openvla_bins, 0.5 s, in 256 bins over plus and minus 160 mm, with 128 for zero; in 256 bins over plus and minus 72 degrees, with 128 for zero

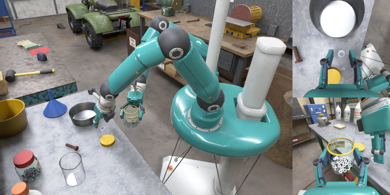R -66 83 916, -14 72 -68, -99 -8 12, 69. L -200 107 931, -29 58 76, 72 -39 58, 46. Camera 657, 0 -83 -56

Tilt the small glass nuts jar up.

128 128 128 128 128 128 159 126 142 141 128 128 128 113
